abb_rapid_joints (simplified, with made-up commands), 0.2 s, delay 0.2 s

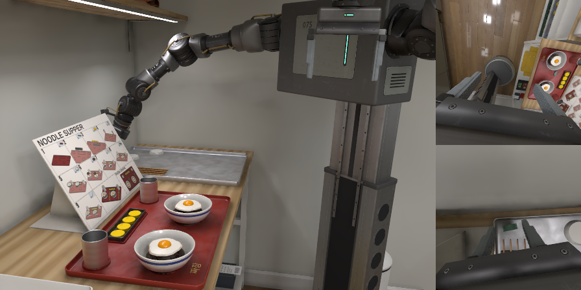R joints 75 66 -124 60 -23 -3 -49, 511 -741 896, 38 -28 -88, -59 -81 1, 56. L joints 138 39 -107 139 -70 35 -128, 359 236 1274, 0 0 -100, 66 -75 0, 110. Torso joints 878. Base. Camera 979 696 1324, -56 -79 -26, -82 57 2
T_ROB_R: MoveAbsJ [74.9,66.0,-123.6,60.0,-22.8,-2.8,-49.0], v10, fine, tool0;
T_ROB_R: g_MoveTo 56.2;
T_ROB_L: MoveAbsJ [138.1,38.6,-107.1,138.6,-70.5,34.8,-128.1], v10, fine, tool0;
T_ROB_L: g_MoveTo 110.0;
Set_torso [878.1];
Set_base [0.0,0.0,0.0];

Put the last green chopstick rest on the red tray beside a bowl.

T_ROB_R: MoveAbsJ [66.2,61.0,-122.4,52.2,-16.8,-0.1,-46.4], v200, fine, tool0;
Set_base [0.0,-0.1,0.0];
